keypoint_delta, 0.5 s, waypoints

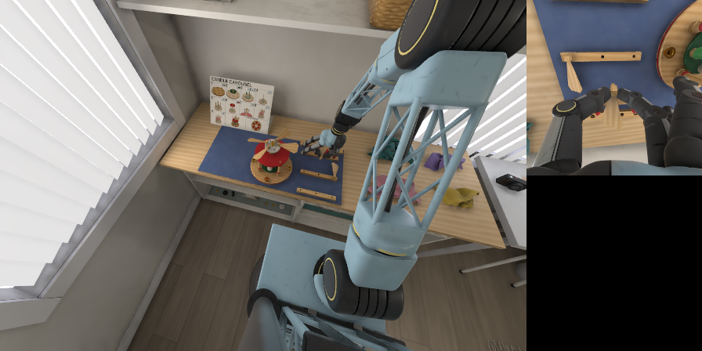R 314 748 571, -8 100 3, -95 -9 31, 7, tips 0 -17 175, 30 104 172, 0 13 178, -30 103 172. Base. Camera 899, 0 86 51, 100 0 0

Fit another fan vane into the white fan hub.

R420400550494499503506501497t500508497i500490505m500487494r500493503 B500500500
